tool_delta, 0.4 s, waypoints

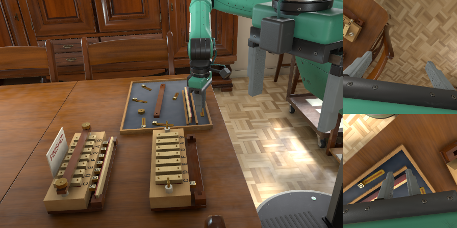R 76 500 960, -1 100 -1, -42 -1 -91, 25. L 144 188 362, 0 100 1, 48 0 -87, 110. Base. Camera 576, -3 48 88, 100 6 0

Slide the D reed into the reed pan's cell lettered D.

R461397503501500461500 L501499500 B500500500
